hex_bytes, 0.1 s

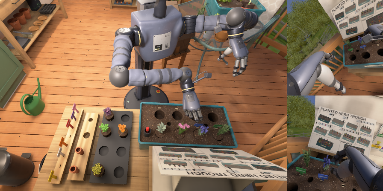R 296 649 333, 41 85 -32, -15 -28 -95, 14, tips 15 33 124, 24 61 126, 6 61 126, -10 40 66, -21 39 59. L 441 506 547, 0 100 0, -41 0 91, 96, tips 15 12 123, 21 -106 124, 4 -106 125, -13 -107 122, -28 -104 102. Base. Camera 1699, 3 82 57, 100 -4 0

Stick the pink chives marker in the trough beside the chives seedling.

7AC87775C7C87EA86DDBC800800800800800800800800800800800800800800800800800800800800800000800800800800800800800800800800800800800800800800800800
